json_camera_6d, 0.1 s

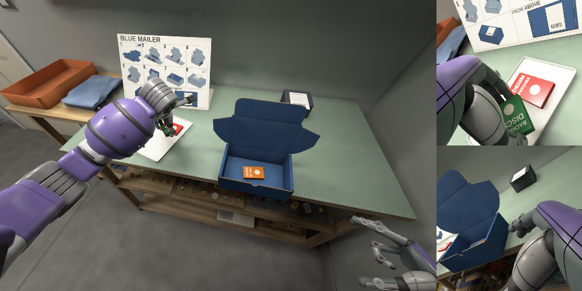R 304 220 359, -88 -3 48, 36 -72 60, 96, tips 15 -12 123, 24 106 124, 6 107 125, -10 40 66. L -184 -64 614, 0 64 77, 54 65 -54, 49, tips 15 -14 124, 21 -78 125, 4 -79 125, -13 -72 122. Base. Head 13 50. Camera 518, 0 -64 -77
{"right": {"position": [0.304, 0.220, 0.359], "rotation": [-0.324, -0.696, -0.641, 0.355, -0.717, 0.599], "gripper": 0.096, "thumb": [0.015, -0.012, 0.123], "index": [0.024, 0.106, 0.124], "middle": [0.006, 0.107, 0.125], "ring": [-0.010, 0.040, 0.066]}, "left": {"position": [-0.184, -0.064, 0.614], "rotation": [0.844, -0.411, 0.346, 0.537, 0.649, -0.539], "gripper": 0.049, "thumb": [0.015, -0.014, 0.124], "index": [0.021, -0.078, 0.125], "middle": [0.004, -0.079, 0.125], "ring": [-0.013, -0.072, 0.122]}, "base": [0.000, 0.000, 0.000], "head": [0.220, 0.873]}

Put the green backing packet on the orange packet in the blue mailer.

{"right": {"position": [0.304, 0.220, 0.359], "rotation": [-0.324, -0.696, -0.641, 0.355, -0.717, 0.600], "gripper": 0.096, "thumb": [0.015, -0.012, 0.123], "index": [0.024, 0.106, 0.124], "middle": [0.006, 0.106, 0.125], "ring": [-0.010, 0.040, 0.067]}, "left": {"position": [-0.175, -0.058, 0.606], "rotation": [0.920, -0.301, 0.251, 0.391, 0.703, -0.594], "gripper": 0.034, "thumb": [0.016, -0.036, 0.120], "index": [0.021, -0.064, 0.122], "middle": [0.004, -0.070, 0.123], "ring": [-0.013, -0.072, 0.122]}, "base": [0.000, 0.000, 0.000], "head": [0.219, 0.873]}
